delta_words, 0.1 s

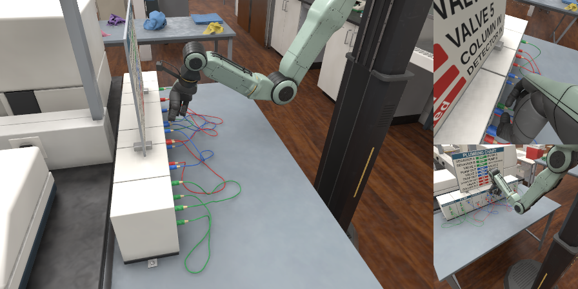R -163 553 908, -26 86 -43, -15 40 90, 5, tips 22 40 128, 24 75 130, 8 52 88, -13 48 79. Base. Camera 680, 0 58 81, 100 0 0

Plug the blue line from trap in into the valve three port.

R right 30 up 25 away 2 tipaway 1 ccw 1 tipleft 2 open 15t500487503i499510501m500500501r500500501 B500500500
